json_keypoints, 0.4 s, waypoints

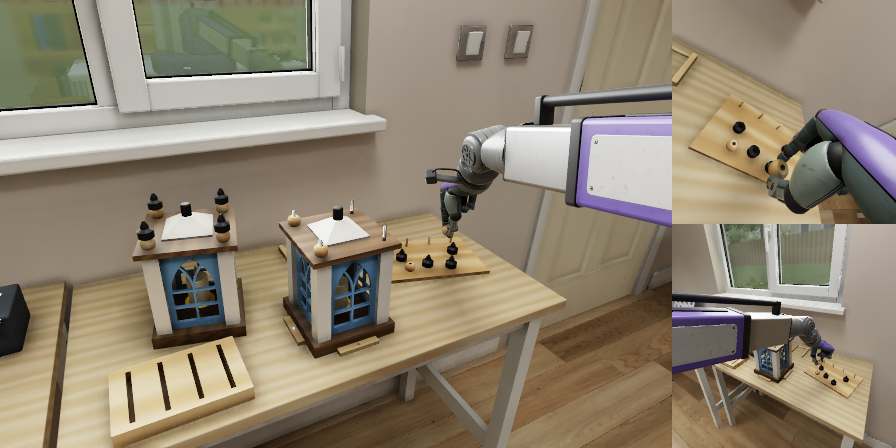R 729 -133 149, 0 -1 -100, 93 -37 1, 2, tips 15 31 122, 16 63 122, 7 32 72, -8 28 66, -17 31 57. Base. Camera 84 392 550, 82 -35 -44, -39 -92 1
{"arm": {"points": [729.2, -131.2, 268.9, 719.4, -128.5, 148.8, 739.4, -136.6, 148.9], "thumb": [15.5, 30.9, 121.7], "index": [15.9, 63.1, 122.3], "middle": [6.8, 31.9, 71.9], "ring": [-7.9, 27.9, 65.6], "little": [-16.8, 31.0, 56.8]}, "base": [0.0, 0.0, 0.000]}

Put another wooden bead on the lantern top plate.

{"arm": {"points": [697.2, -53.1, 318.9, 687.9, -50.2, 198.8, 706.4, -57.9, 198.9], "thumb": [16.4, 42.2, 117.8], "index": [17.8, 50.6, 119.5], "middle": [6.8, 32.8, 70.1], "ring": [-7.9, 27.9, 64.6], "little": [-16.2, 30.2, 58.2]}, "base": [0.0, 0.1, 0.000]}
